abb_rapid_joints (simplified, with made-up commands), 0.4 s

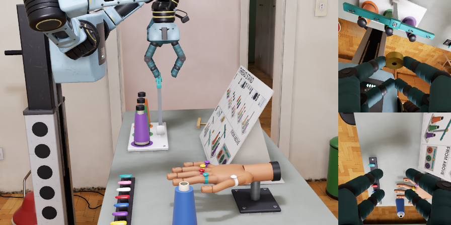R joints 29 114 -14 116 117 -96 19, 339 -419 309, 0 0 -100, 100 -2 0, 32, tips 18 -24 131, 19 24 131, -19 24 131, -19 -24 131. L joints 126 7 -99 84 -29 90 3, 313 -76 359, -40 -13 -91, 31 -95 0, 20, tips 19 18 129, 19 -18 130, -19 -5 126, -19 6 126. Torso joints 674. Base. Camera 307 -1563 510, 3 96 -27, 100 -4 -3
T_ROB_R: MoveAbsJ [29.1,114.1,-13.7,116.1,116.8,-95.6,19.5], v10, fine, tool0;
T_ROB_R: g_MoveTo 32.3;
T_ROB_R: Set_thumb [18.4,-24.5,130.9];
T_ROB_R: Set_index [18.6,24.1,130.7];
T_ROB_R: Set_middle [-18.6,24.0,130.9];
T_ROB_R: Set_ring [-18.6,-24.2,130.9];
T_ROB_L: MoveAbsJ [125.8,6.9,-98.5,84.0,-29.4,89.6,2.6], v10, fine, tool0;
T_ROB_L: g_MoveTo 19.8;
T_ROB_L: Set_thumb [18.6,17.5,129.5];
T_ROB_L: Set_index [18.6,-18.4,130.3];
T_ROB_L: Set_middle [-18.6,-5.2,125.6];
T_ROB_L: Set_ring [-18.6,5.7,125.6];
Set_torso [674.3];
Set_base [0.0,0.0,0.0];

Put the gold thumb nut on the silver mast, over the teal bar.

T_ROB_R: MoveAbsJ [29.3,114.2,-13.8,116.2,116.8,-95.6,19.5], v10, fine, tool0;
T_ROB_R: g_MoveTo 31.8;
T_ROB_R: Set_thumb [18.9,-24.0,130.5];
T_ROB_R: Set_index [18.6,24.6,130.7];
T_ROB_R: Set_middle [-18.6,24.6,130.8];
T_ROB_R: Set_ring [-18.6,-24.5,130.8];
T_ROB_L: MoveAbsJ [119.0,8.1,-104.2,92.9,-36.0,77.8,3.2], v200, fine, tool0;
T_ROB_L: g_MoveTo 5.1;
T_ROB_L: Set_thumb [18.6,-0.2,121.8];
T_ROB_L: Set_index [18.6,9.5,116.3];
T_ROB_L: Set_middle [-18.6,7.3,118.0];
T_ROB_L: Set_ring [-18.6,-6.9,118.0];
